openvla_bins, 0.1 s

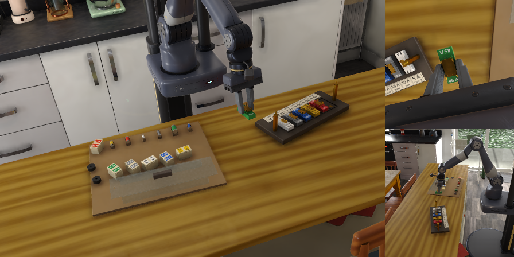R 166 -64 1246, 16 89 43, -89 32 -33, 25. Base. Camera 823, -9 -81 -58

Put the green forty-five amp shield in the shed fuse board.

145 120 134 128 126 125 0 128 128 128
